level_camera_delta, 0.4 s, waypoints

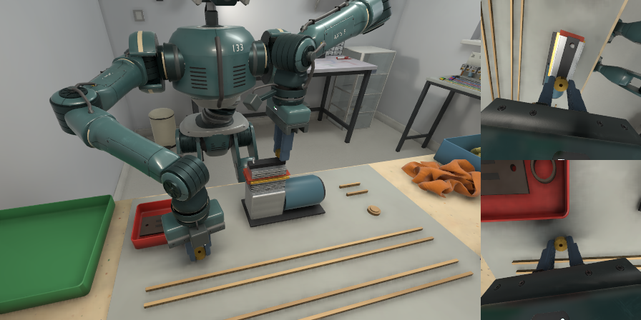R -88 448 303, 1 100 1, 91 -1 41, 23. L 96 281 450, 0 100 0, -27 0 96, 25. Base. Camera 1279, 0 56 83, 100 0 0

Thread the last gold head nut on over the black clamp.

R490438507500500500490 L500504500500546500490 B500500500
